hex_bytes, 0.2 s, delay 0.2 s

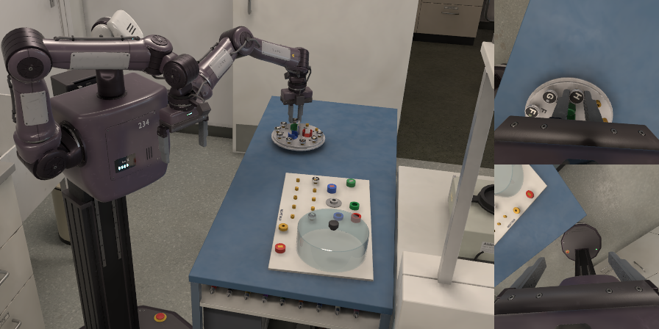R -147 735 1308, 0 100 0, -71 0 -71, 110. L 196 1016 2054, 0 100 0, 97 0 25, 24. Base. Camera 1952, 1 51 86, 100 -1 0

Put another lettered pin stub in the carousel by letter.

800800800800800800000802801816800800800FEC800800800
